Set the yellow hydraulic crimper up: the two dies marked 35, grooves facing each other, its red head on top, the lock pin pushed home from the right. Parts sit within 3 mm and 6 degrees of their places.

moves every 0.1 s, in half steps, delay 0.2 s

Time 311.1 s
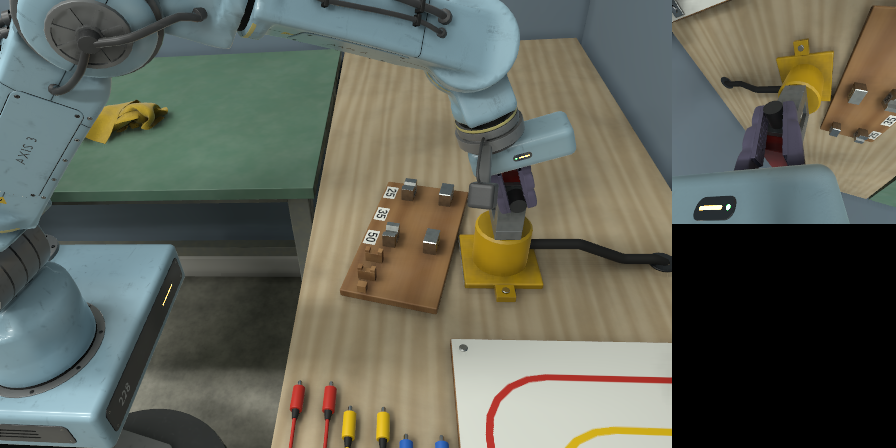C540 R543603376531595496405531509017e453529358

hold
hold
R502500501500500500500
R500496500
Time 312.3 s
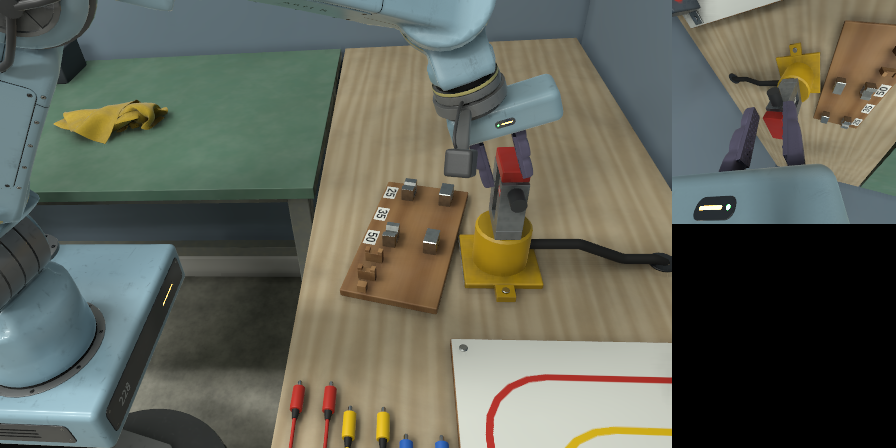C540 R536590372531595497405531509028e444522356

R494492491
hold
hold
hold
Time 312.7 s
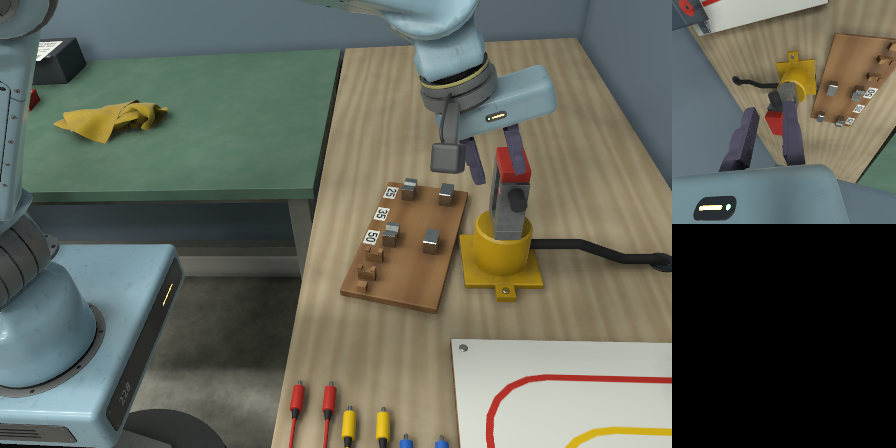C540 R533586367531595497405531509028e439519355

hold
hold
hold
hold
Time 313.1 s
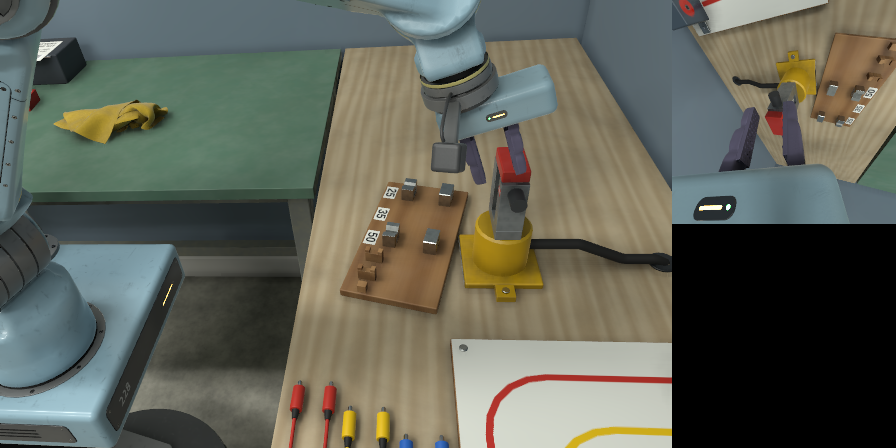C540 R533586367531595497405531509028e439519355

hold
hold
hold
hold
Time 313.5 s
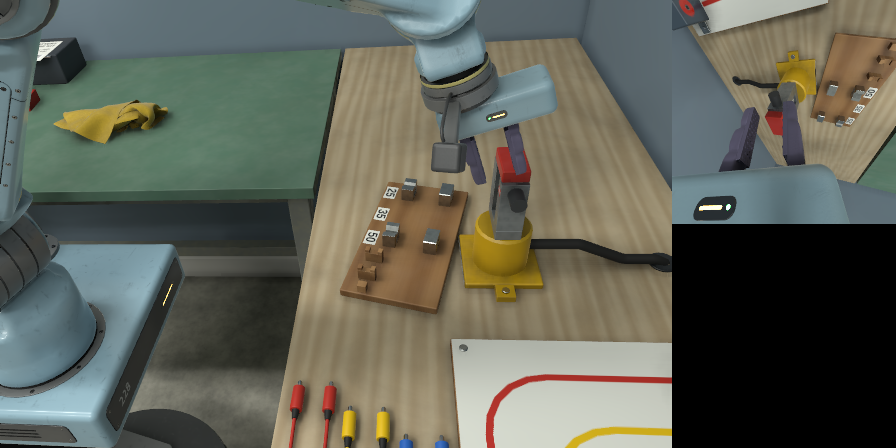C540 R533586367531595497405531509028e439519355

done
